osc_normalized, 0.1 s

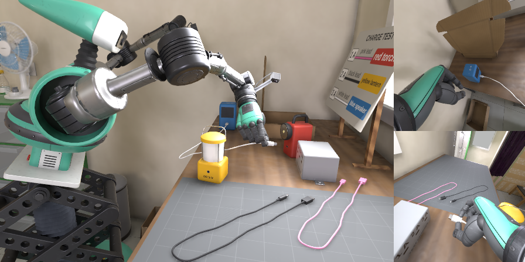R 597 -293 86, 31 -29 -91, -59 -81 5, 5, tips 18 33 107, 18 59 108, 7 46 62, -10 43 55, -22 42 50. L 566 181 249, -5 -9 -99, -98 -21 6, 0, tips 15 -37 125, 16 -57 126, 6 -44 74, -10 -40 66, -21 -39 59. Base. Camera 183 -909 351, 30 91 -29, 95 -32 -1

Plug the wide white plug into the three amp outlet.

[0.016, -0.002, -0.054, 0.000, 0.000, 0.000, 1.00, 0.000, 0.000, 0.000, 0.000, 0.000, 0.000, 0.000, 0.000, 0.000, 0.000, 0.000, 0.000, 0.000, 0.000, 0.000, 0.000, 0.000, 0.000, 0.000, 0.000, 0.000, 1.00, 0.000, 0.000, 0.000, 0.000, 0.000, 0.000, 0.000, 0.000, 0.000, 0.000, 0.000, 0.000, 0.000, 0.000, 0.000, 0.000, 0.000, 0.000]
